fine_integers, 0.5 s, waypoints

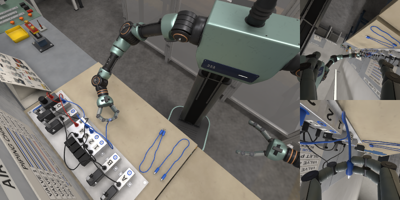R 448 -463 952, 71 62 -33, -70 64 -32, 6, tips 0 -13 129, 12 10 130, -12 11 131. L 301 187 1057, -23 -91 -35, 93 -10 -36, 126, tips 0 75 145, 12 -74 147, -12 -74 147. Base. Camera 693 -143 1780, -48 -18 -86, -39 92 2
44772,-46297,95169,-9690,16469,2547,631,0,-1299,12864,1152,1027,12999,-1151,1055,13094,30139,18729,105724,14547,16877,-13905,12610,0,7512,14545,1151,-7405,14655,-1152,-7405,14655,0,0,0

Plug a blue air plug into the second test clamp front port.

46504,-44902,96430,-2804,16431,4881,0,0,-66,12118,1151,-28,12466,-1152,-150,12373,30095,18801,105720,14541,16866,-13908,12610,0,7516,14543,1151,-7410,14652,-1152,-7410,14652,-28,3,-2
